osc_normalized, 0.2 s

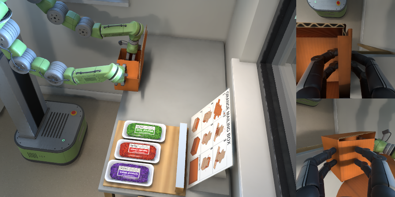R 589 -51 897, 0 69 -72, -1 72 69, 45, tips 18 -31 146, 18 31 147, -18 31 146, -18 -32 147. L 595 197 798, -16 4 -99, 0 100 4, 3, tips 18 4 144, 18 -15 144, -18 -14 143, -18 5 145. Base. Camera 887 -1263 2104, -8 66 -75, 99 13 1

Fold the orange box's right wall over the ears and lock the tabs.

[0.015, 0.017, -0.048, -0.220, -0.002, -0.002, 0.29, 0.000, 0.000, 0.000, 0.000, 0.005, -0.006, 0.000, 0.000, 0.000, 0.000, 0.006, -0.004, 0.000, 0.000, 0.000, 0.000, 0.000, 0.000, 1.00, 0.000, 0.000, 0.000, 0.000, 0.000, 0.000, 0.000, 0.000, 0.000, 0.000, 0.000, 0.000, 0.000, 0.000, 0.000]
